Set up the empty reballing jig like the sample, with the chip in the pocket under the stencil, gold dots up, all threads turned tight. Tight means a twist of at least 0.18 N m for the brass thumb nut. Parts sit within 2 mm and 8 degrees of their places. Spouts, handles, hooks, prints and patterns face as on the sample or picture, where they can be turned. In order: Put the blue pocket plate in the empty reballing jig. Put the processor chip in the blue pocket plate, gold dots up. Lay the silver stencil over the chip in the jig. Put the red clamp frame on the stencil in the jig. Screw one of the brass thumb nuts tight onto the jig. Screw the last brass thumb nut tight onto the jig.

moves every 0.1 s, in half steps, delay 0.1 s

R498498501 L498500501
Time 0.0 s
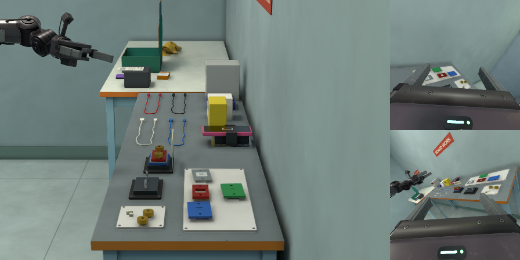C517 R382602579572507569560544433110e285532520 L434584690577507437440476424110e310567712

B503497500
B511490500
B521480500
B530471500
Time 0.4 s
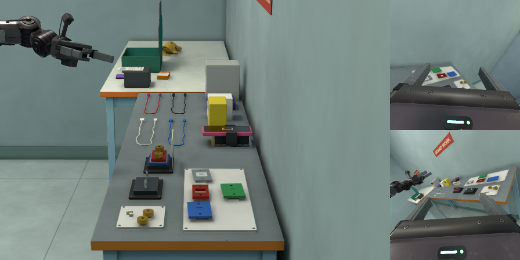C517 R383602577572507569560543433110e287532518 L435584688577507437440476424110e311567710

B537465500
R507504490 B542460500
B544459500
B542460500
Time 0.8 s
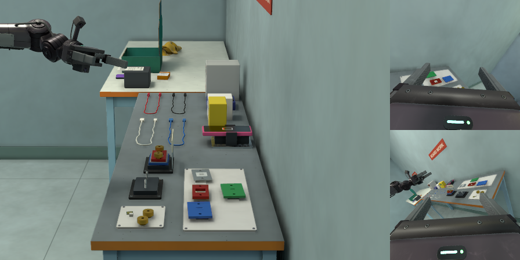C517 R396602555572507569560544433110e297532500 L448584666577507437440476424110e322568692

B538464500
L495498509 B532470500
B523478500
B513488500
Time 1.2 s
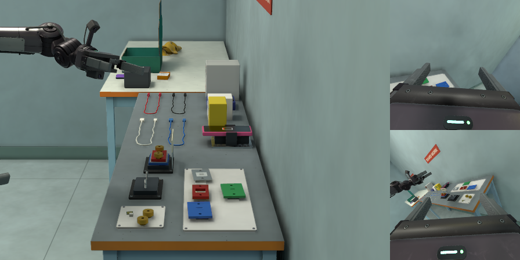C517 R409603535572507569560544433110e311532477 L461584646577508437440476424110e335567669

hold
hold
hold
hold
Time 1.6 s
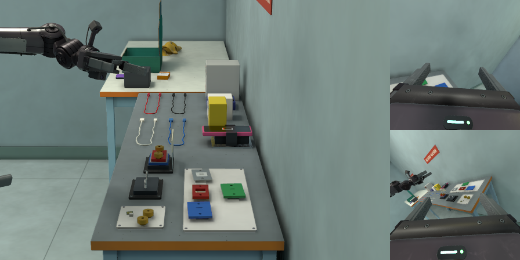C517 R408602536572507569560543433110e312532476 L460584647577507437440476424110e336567668

hold
hold
hold
hold
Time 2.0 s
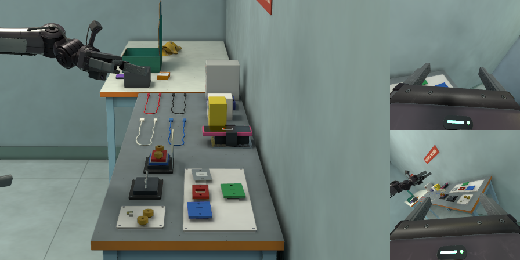C517 R409602534572507569560544433110e312532476 L461584646577507437440476424110e336567668

hold
L509516496503496507488
L521534484508494514500
L534548474512490521500
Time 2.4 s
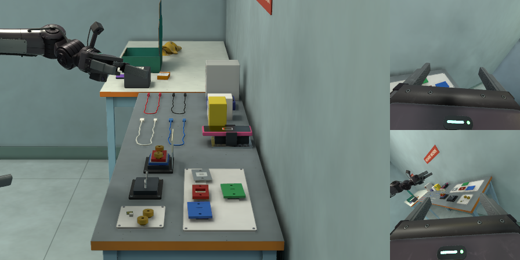C517 R409602535572507569560544433110e312532476 L463586645578511438442475422110e337568668

L541558469514488527500
L543564468515486528500
L543566468515486528500e536526473
L543566468515486528500e542528470
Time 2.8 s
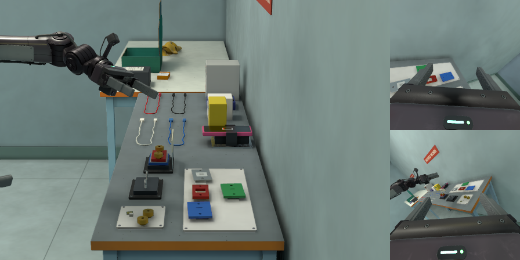C517 R409602534572507569560544433110e312532476 L472599638579533448454474415098e342572665

L541566469517486528500e544526471
L541566469518486529500e549526472
L541564469516486530500e554524474
L541564469515486528500e559518495
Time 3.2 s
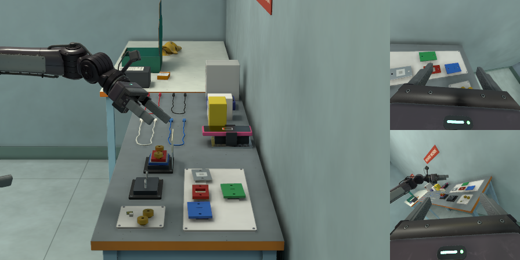C517 R409602534572507569560544433110e312532476 L482614630574555461469476408098e352578659

L538564468515486528500e568514520
L539564469516486530500e582510527
L538564472516486530500e592506520
L537564470517486528500e597504502
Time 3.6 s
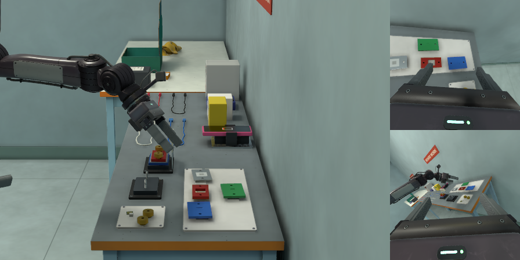C517 R409602534572507569560544433110e312532476 L491629622563574476484482403098e368581661

L538562468517486528500e601500490
L538560468515486528500e603494471
L537558470515486528500e600488453
L533556470514488527500e594482441
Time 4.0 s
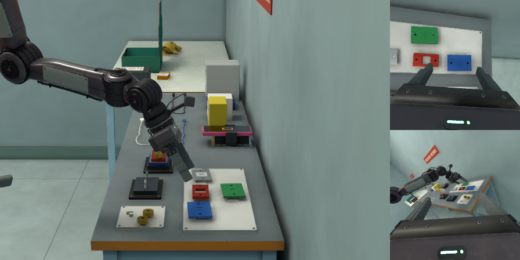C517 R409602534572507569560544433110e312532476 L501645614544589494499493400098e395580656

L528552474512488523500
L519542483508494514500
L509530491
L502516499
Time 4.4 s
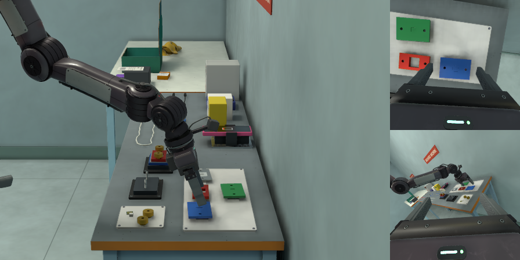C517 R409602534572507569560544433110e312532476 L506654610534594502504501400098e408576647

hold
L496498502
hold
L498502501
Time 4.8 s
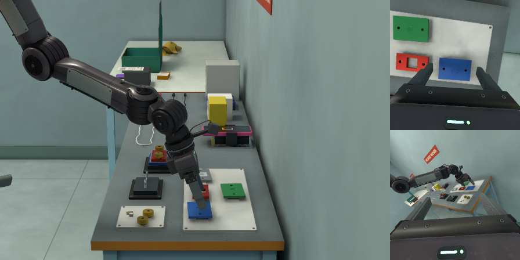C517 R409602534572507569560544433110e312532476 L506655610535594502504500400098e409576646

L498510501
L498518501498498501500
L498524501
L498522501
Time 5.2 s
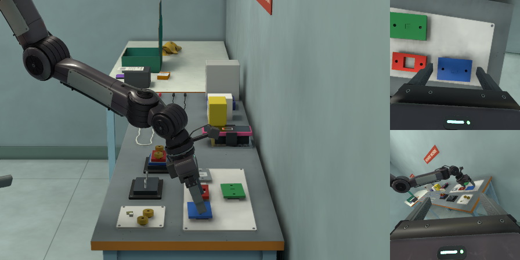C517 R409602534572507569560544433110e312532476 L506659610534594501505500400098e410576645

L499516503
L499510503
hold
hold
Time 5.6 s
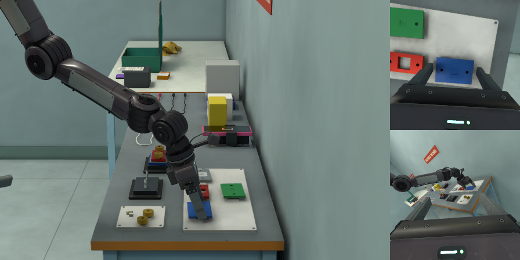C517 R409602534572507569560544433110e312532476 L506662609534594501505500400098e411575644

hold
hold
L497498503
L496498506
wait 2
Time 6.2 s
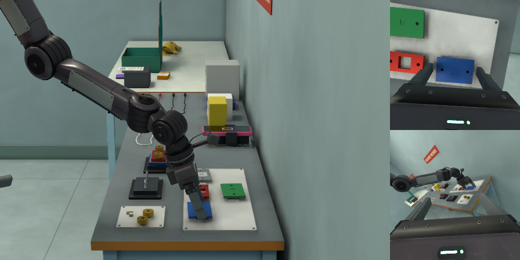C517 R409602534572507569560544433110e312532476 L506662610534594501505500400098e411575645

hold
L498498501500500500492
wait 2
L499498503499500498492
L499498503499500498492
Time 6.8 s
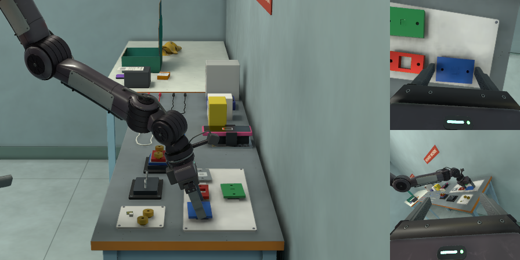C517 R409602534572507569560544433110e312532476 L505661610534594501505500400086e410575645

L497500503500500500492
hold
hold
L497496503500500500492
L497488503
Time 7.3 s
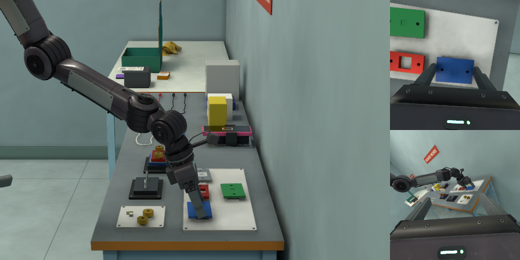C517 R409602534572507569560544433110e312532476 L505661610535594501505499400084e410575645

L490480513
L477476528
L460478544500502500500e448520536
L448480560e434520545
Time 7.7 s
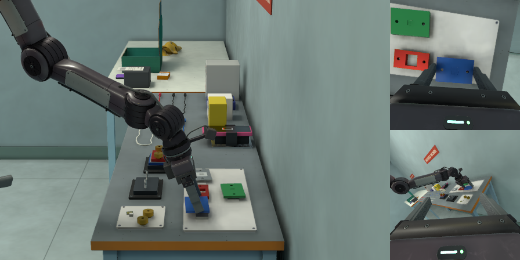C517 R409602534572507569560544433110e312532476 L503658613534594501505500400083e406577649

L440484571500502500500e428516550
L438484576500502500500e425510549
L435486575500504500500e423506543
L433486576e423500539
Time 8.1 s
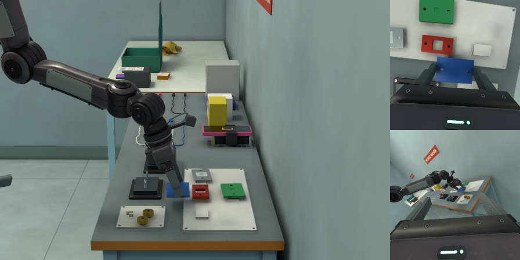C517 R409602534572507569560544433110e312532476 L491654627535594501503500400083e390581659

L434486573500502500500e425496533
L440486571500502500500e433492526
L450492560e445492518
L461500546500502500500e460492513
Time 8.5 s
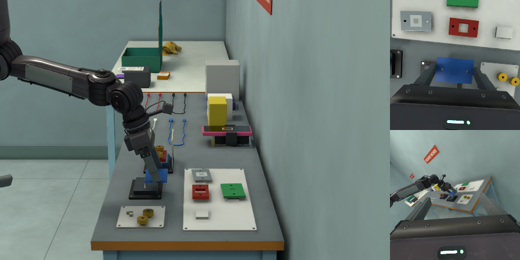C517 R409602534572507569560544433110e312532476 L477651643535594500501500400083e373580667

L474508529e476494511
L488512516e492496506
L495512504e501500502
Le502500499
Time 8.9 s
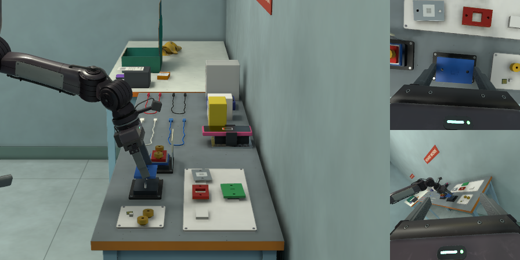C517 R409602534572507569560544433110e312532476 L471652650535594500500500400083e367579669

hold
hold
hold
hold
hold
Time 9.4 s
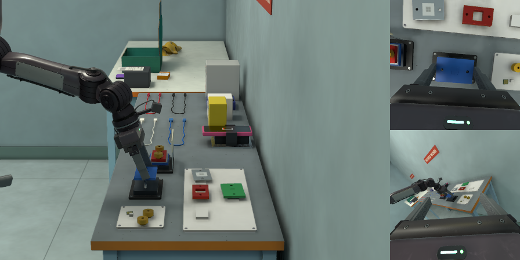C517 R409602534572507569560544433110e312532476 L471653650535594500500500400083e367579669

L500500500
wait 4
L499500503500498500500
L499504503
L499510503
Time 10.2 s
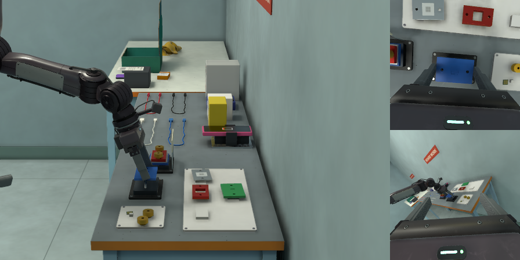C517 R409602534572507569560544433110e312532476 L471653650535594500501500400083e367579669

L499520503
L498528501
L498524501
L499516503
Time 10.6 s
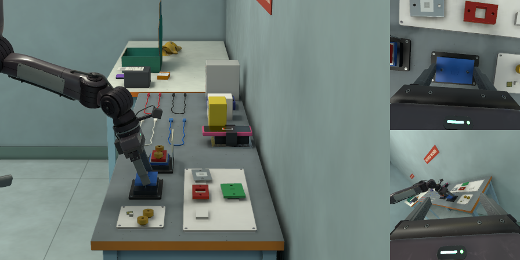C517 R409602534572507569560544433110e312532476 L471658650535594500501500400083e368579670

L499506503
hold
hold
L498500501500500500510
hold
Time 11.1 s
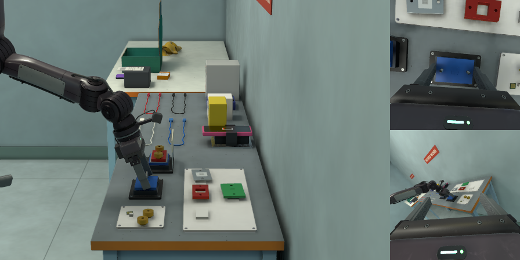C517 R409602534572507569560544433110e312532476 L471660650535594500501500400083e369579670

hold
hold
L499496503
L499484503
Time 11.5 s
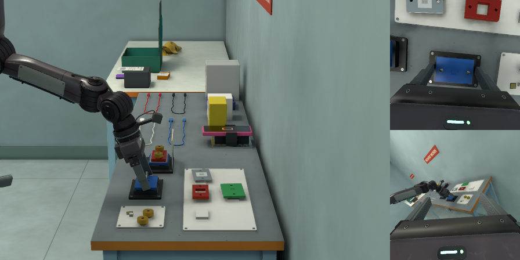C517 R409602534572507569560544433110e312532476 L471660650535594500501500400093e369579670

L498472501
L498464501e489502494
L498464501e490502491
L498476501e496500495
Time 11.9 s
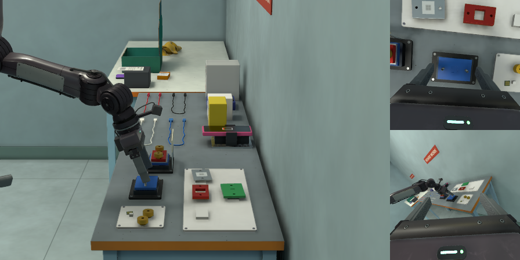C517 R409602534572507569560544433110e312532476 L471654650535594500501500400093e367579670

Le499500498
hold
hold
L497500479500522500492
L493502455503548501500e518496520
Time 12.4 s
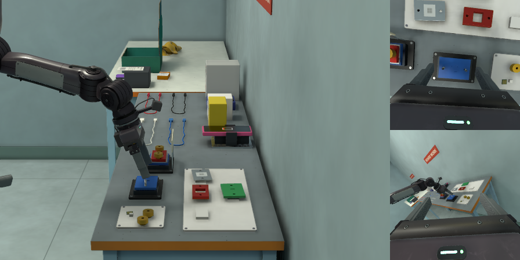C517 R409602534572507569560544433110e312532476 L471652649535594500499500400093e367579669

L489502435503568501500e534492533
L484504426502578504492e554488542
L484504420502584504500e570486539
L482504420502586504492e582484531
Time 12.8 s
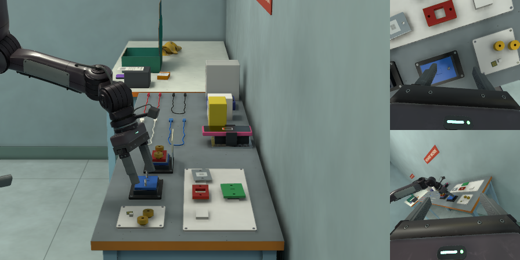C517 R409602534572507569560544433110e312532476 L469652636530594486455501410080e374577676

L480502421502586504500e593480522
L480504421502586504492e601476510
L482506425503582503500e605474495
L481510434503572503492e601472486
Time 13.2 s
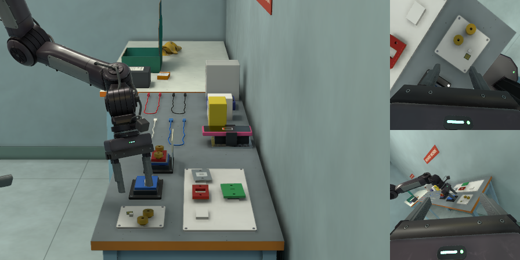C517 R409602534572507569560544433110e312532476 L464654616512595473407501463064e399572680

L488518457502544504500e572478485
L494522481499514503492e537488490
L497514493e514496496
L497504499499500498492
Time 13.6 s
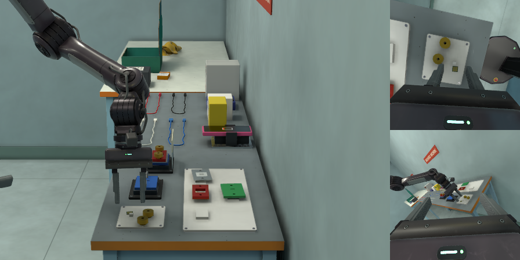C517 R409602534572507569560544433110e312532476 L463658608503596472401500490048e408569678

hold
L498500501500500500492
hold
L498498501500500500492
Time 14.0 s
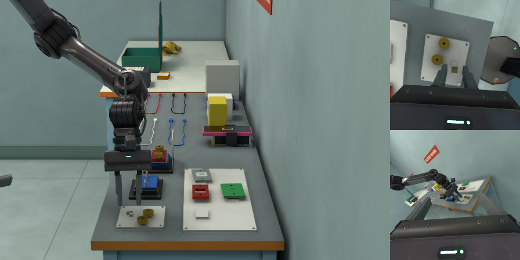C517 R409602534572507569560544433110e312532476 L462658608503596472401500490032e409569678

L499498503
hold
hold
L498502501
L498514501498500501500e508496499
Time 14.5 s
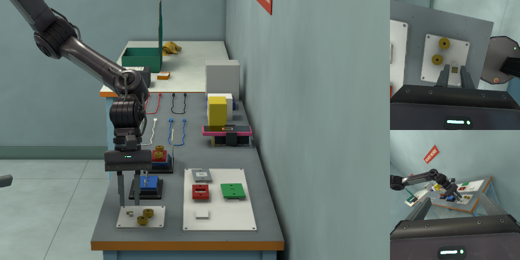C517 R409602534572507569560544433110e312532476 L463658608503596472401500490024e409568678

L496524502498500501497e514492498
L499522503e514494496
L499516503e511496495
hold
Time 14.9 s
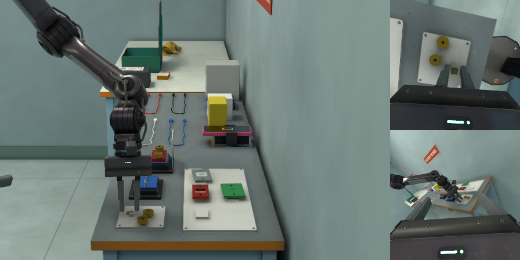C517 R409602534572507569560544433110e312532476 L462663608503596471401500490024e411567678

hold
hold
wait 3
L500500500
L499500498
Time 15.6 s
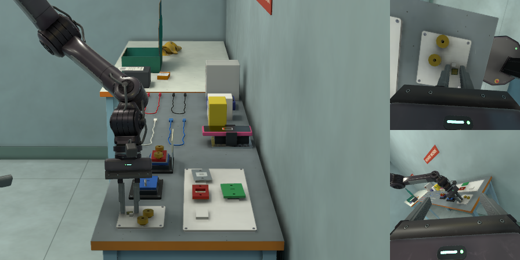C517 R409602534572507569560544433110e312532476 L462664608503596471401500490021e411567678

hold
hold
hold
L498500501500500500497
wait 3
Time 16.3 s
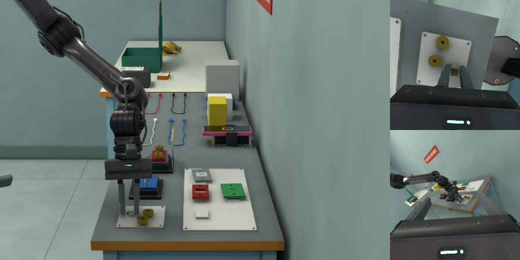C517 R409602534572507569560544433110e312532476 L462664608503596472401500490021e412567677

hold
L499500503500500500497
hold
L496500502498500501497
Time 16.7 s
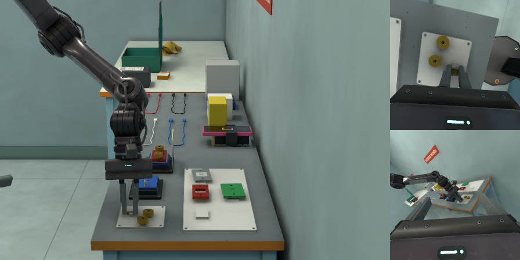C517 R409602534572507569560544433110e312532476 L463664608503596472401500490015e412567677

hold
L496500502500500500500
L496498502
L497492503
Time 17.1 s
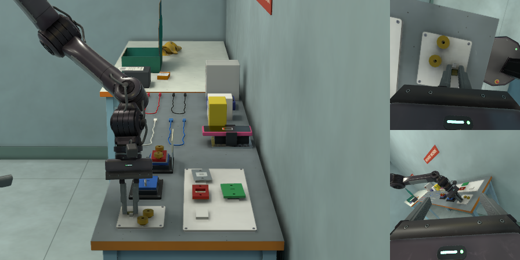C517 R409602534572507569560544433110e312532476 L463664608503596471401500489015e411567678

L499482507500498500500
L502476525500480500500
L511472545500456500500
L515474563500436500500
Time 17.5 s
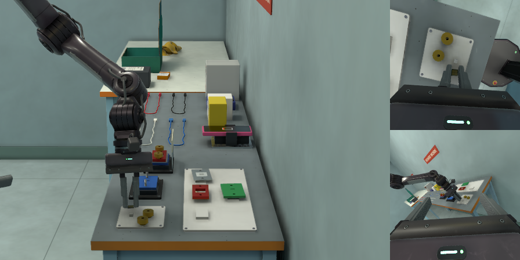C517 R409602534572507569560544433110e312532476 L464659613507596472404500473015e408566683

L517476573500422500500
L517478578500416500500e452494539
L518478580500416500500e453496532
L516478580500416500500e459496525
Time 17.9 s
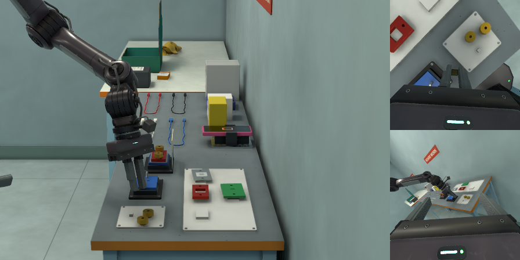C517 R409602535572507569560544433110e312532476 L468654630522596482437500422015e398564692

L518478580500416500500e463498516
L515488579500418500500e468504506
L512500576500424500500e473508499
L508520551502454499500
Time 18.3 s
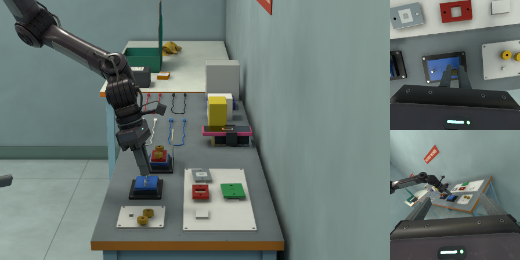C517 R409602534572507569560544433110e312532476 L471651645528596496487499401015e392564695

L502534525502484499500
L500532509
L500520500
L499508498
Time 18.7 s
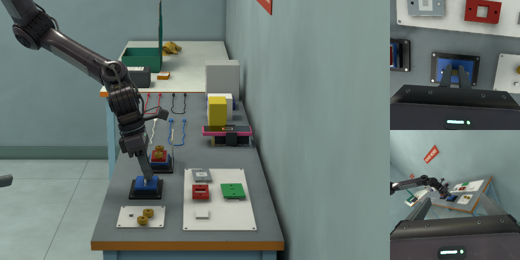C517 R409602535572507569560544433110e312532476 L472658650528596500501500400015e391565693

hold
hold
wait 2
L498500501
L498502501
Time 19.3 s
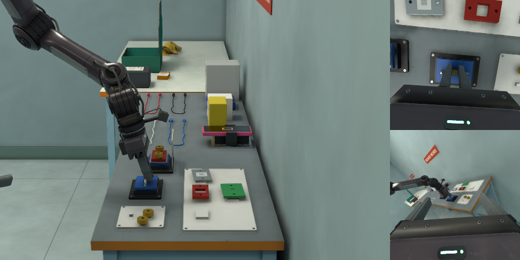C517 R409602535572507569560544433110e312532476 L472658650529596500500500400015e391565693

L498502501
hold
L498500501
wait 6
L498498501500500500507
hold
hold
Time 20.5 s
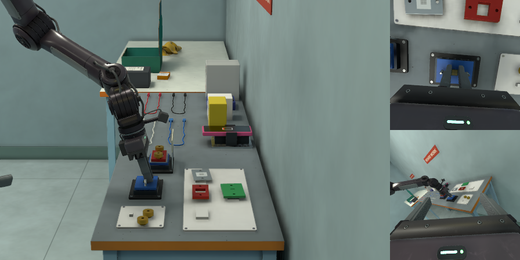C517 R409602535572507569560544433110e312532476 L472659650529596500500500400015e391565693

hold
hold
hold
L498494501
L498484501
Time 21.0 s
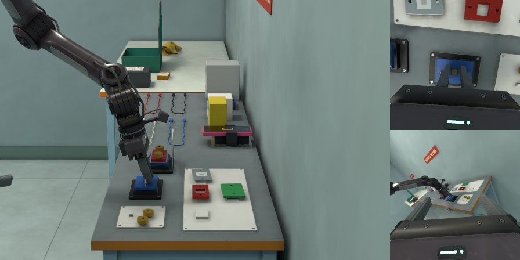C517 R409602534572507569560544433110e312532476 L472659650529596500500500400022e391565693

L499474503
L501468502
L500474500
hold
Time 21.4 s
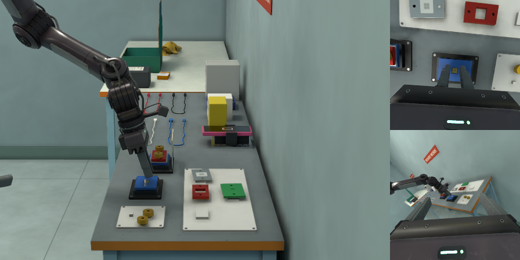C517 R409602535572507569560544433110e312532476 L472653650529596500500500400022e391564695

hold
hold
L513498510498500501540
L530500519498498501540
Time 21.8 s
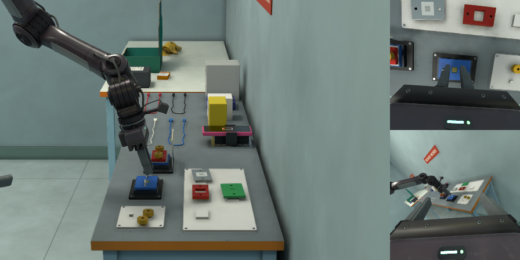C517 R409602534572507569560544433110e312532476 L472653650529596500500500400022e391564695

L549500526500496500540
L559502533501496502540
L571502541499496503540e546506471
L576502543499494503540
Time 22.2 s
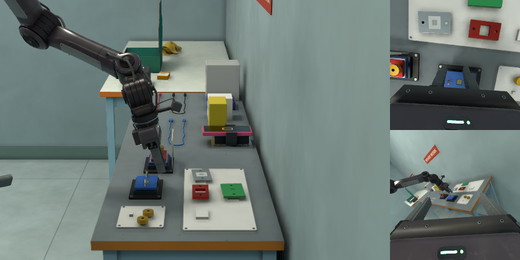C517 R409602535572507569560544433110e312532476 L484653656527596501503500400050e400565690

L579500544499494503536
L576500543501496502500
L565502539501496502500
L553504531501496502500
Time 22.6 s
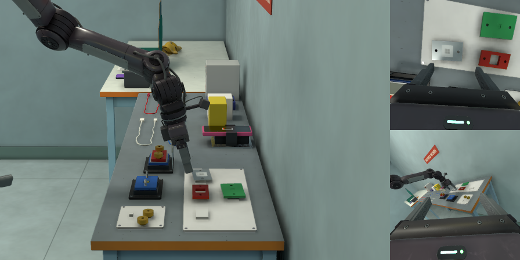C517 R409602535572507569560544433110e312532476 L499654665525597501506499400093e410564684

L536508521
L519512513500498500500
L504508505
L501500502
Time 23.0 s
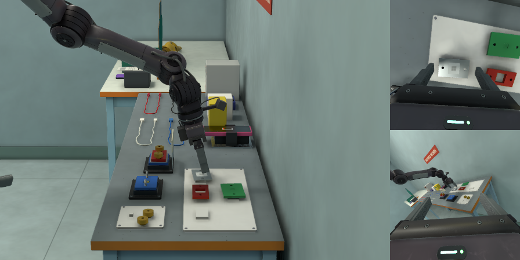C517 R409602535572507569560544433110e312532476 L509656670524597501509499400093e420561678

hold
hold
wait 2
L496498500
hold
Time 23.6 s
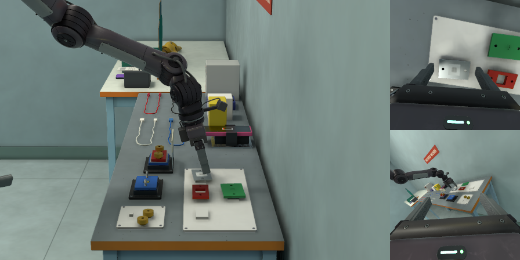C517 R409602535572507569560544433110e312532476 L509656670524597502509499400093e420561678

hold
hold
L498512501
L496526502502500499500
L498526501
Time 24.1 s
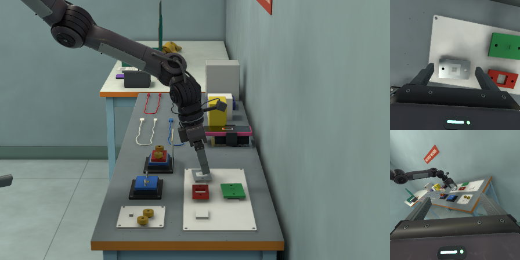C517 R409602535572507569560544433110e312532476 L508657670524597502509499400093e420561677

L498516501
L498506501
hold
hold
